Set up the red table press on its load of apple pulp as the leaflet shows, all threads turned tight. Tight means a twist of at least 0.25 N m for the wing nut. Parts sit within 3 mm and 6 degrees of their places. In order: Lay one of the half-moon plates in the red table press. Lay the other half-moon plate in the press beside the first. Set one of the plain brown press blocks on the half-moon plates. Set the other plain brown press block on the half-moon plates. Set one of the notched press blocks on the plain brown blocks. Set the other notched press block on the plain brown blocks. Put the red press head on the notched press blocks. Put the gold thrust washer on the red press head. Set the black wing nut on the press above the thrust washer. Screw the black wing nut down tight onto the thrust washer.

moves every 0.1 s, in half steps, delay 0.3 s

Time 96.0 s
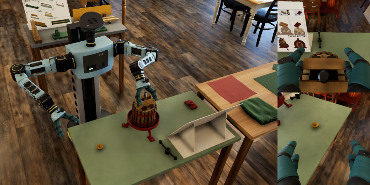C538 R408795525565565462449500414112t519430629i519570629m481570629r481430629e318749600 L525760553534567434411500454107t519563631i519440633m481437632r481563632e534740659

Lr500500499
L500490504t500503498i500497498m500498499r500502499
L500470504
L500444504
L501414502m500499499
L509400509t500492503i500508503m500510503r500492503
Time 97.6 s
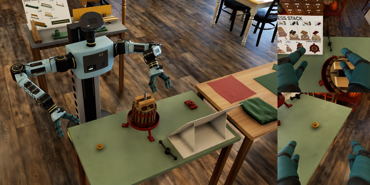C538 R408795525566565462449500414112t519430629i519570629m481570629r481430629e318749600 L547745567535566433411500454081t519548631i519451631m481451631r481549631e541737673

L595574578i500499500m500499500r500501500
L595574578500498500500i500498500r500502500
L593574577497498499500m500499500
L593574577
L593574577
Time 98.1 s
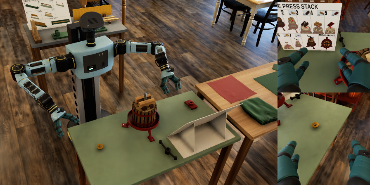C538 R408795525566565462449500414112t519430629i519570629m481570629r481430629e318749600 L569761584535566433411500454076t519546631i519454631m481454631r481546631e546747696

L593574577
L593576577
L593578577
L590580576
L589582574499498498500
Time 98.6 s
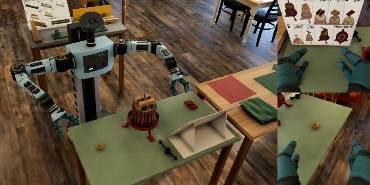C538 R408795525565565462449500414112t519430629i519570629m481570629r481430629e318749600 L589776599535565433412499453077t519547631i519453631m481454631r481546631e545751709

L584586570
L576586563497498499500
L560580551
L544566538
L524540523
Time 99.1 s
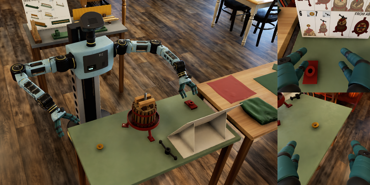C538 R408795525565565462449500414112t519430629i519570629m481570629r481430629e318749600 L605792612535565432412499453077t519547631i519453631m481454631r481546631e544754713

L510518510
hold
hold
hold
hold
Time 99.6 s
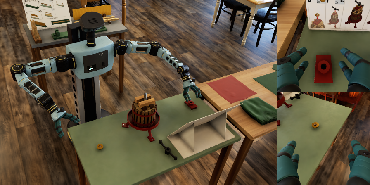C538 R408795525565565462449500414112t519430629i519570629m481570629r481430629e318749600 L614804619536564432412499453077t519547631i519453631m481454631r481546631e543757712

hold
L496498500
L495498498
hold
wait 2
L498504501
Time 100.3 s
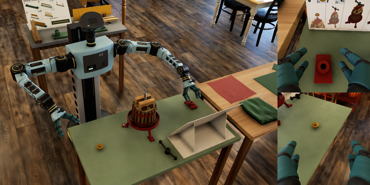C538 R408795525565565462449500414112t519430629i519570629m481570629r481430629e318749600 L614804619536564432412499452077t519547631i519453631m481454631r481546631e543757713

L498526501502500499500
L501552502
L501568502
L501568502t500494500i500506500m500505500r500495500
L498550501t500488500i500512500m500511500r500489500
L498530501t500488500i500512500m500511500r500489500e500506491
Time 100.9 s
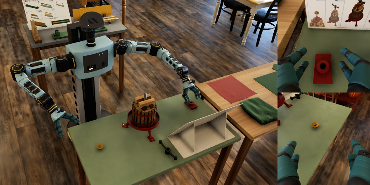C538 R408795525565565462449500414112t519430629i519570629m481570629r481430629e318749600 L614809619536564433412500453077t519547631i519453631m481454631r481546631e543759711

Lt500488500i500512500m500511500r500489500e500496496
Lt500488500i500512500m500512500r500488500
Lt500488500i500512500m500508500r500488500
Lt500500499i500501499m500503499r500497499
Lt500500499i500503498m500508498r500492498
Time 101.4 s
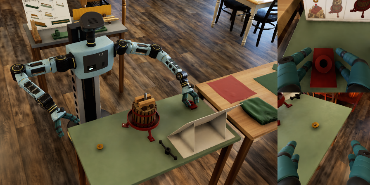C538 R408795525565565462449500414112t519430629i519570629m481570629r481430629e318749600 L614817619536564433412500453052t519533631i519465631m481464632r481535631e543761709

Lt500498498i500507497m500514497r500487497
Lt500495499i500509498m500515497r500485497
Lt500496499
hold
hold
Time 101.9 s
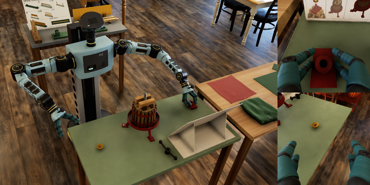C538 R408795525565565462449500414112t519430629i519570629m481570629r481430629e318749600 L614817619536564433412500452031t519524630i519477629m481466631r481533631e544760709

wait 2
L496472500
L490446499
L473414485499500498500
L452396472
L430392456
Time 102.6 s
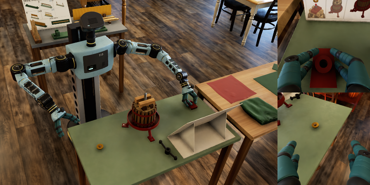C538 R408795525565565462449500414112t519430629i519570629m481570629r481430629e318749600 L614816618536565433412500453024t519522629i519482629m481466631r481533631e544759710

L419394449
L412400444
L407404439500502500500
L403408437
L402410438
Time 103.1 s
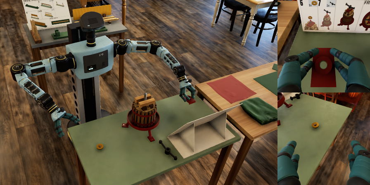C538 R408795525565565462449500414112t519430629i519570629m481570629r481430629e318749600 L605799613537564433412500452024t519522629i519482629m481466631r481533631e543754714

L402412438
L402412438498502501500
L402414438
L401414436
Re499500498 L401416436e506476433
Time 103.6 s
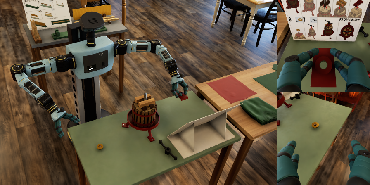C538 R408795525565565462449500414112t519430629i519570629m481570629r481430629e318749600 L584779599536564433412501453024t519522629i519482629m481466631r481533631e545751709

L401416436
L402416438
L400416439500502500500
L400416439
L400416439
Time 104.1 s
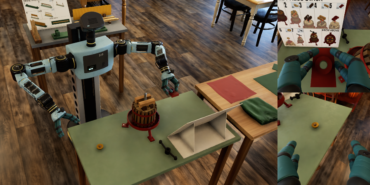C538 R408795525565565462449500414112t519430629i519570629m481570629r481430629e318749600 L566764587536564432412500453024t519522629i519482629m481466631r481533631e546748698

L400418439
L400420439
L397424438498502501500
L397432438
L404460441
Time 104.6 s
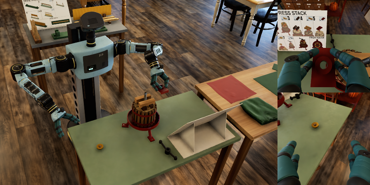C538 R408795525565565462449500414112t519430629i519570629m481570629r481430629e318749600 L544746572535564432411500454024t519522629i519482629m481466631r481533631e542739676

L417490450
L446522468
L472538486
L492534498
hold
